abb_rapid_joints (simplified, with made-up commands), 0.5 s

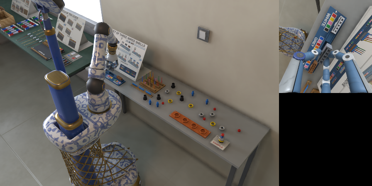R joints -30 35 7 104 10 37 28, 429 312 865, -4 18 -98, 100 0 -4, 15, tips 0 -21 146, 9 9 144, -10 9 143. Torso joints 516. Base. Camera -623 -1099 2099, 52 55 -66, 70 -72 -4
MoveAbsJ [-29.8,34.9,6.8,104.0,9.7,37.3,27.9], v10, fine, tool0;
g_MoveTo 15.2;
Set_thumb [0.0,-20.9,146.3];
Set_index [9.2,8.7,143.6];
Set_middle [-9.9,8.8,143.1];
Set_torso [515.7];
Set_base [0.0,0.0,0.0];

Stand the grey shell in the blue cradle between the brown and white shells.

MoveAbsJ [-29.5,37.3,7.1,104.9,10.0,33.6,27.0], v50, fine, tool0;
g_MoveTo 0.3;
Set_thumb [0.0,-9.6,141.2];
Set_index [5.4,2.1,140.0];
Set_middle [-6.0,1.9,140.1];
